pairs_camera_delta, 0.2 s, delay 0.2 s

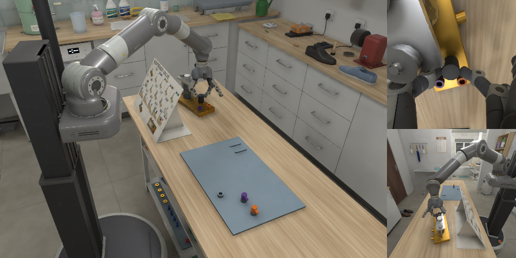R 45 -194 1781, 0 82 57, 96 -16 23, 30, tips 0 -29 176, 30 108 170, 0 24 178, -30 106 171. Base. Camera 936, 0 -82 -57

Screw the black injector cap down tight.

position x=+0 y=-1 z=+1 rotation rx=-0.1 ry=-34.8 rz=-23.9 grip=+8 thumb thumb_x=+0 thumb_y=-3 thumb_z=+0 index index_x=+0 index_y=+3 index_z=-3 middle middle_x=+0 middle_y=+4 middle_z=+0 ring ring_x=+0 ring_y=+4 ring_z=-2 | base forward=+0 left=+0 turn_left=+0.0
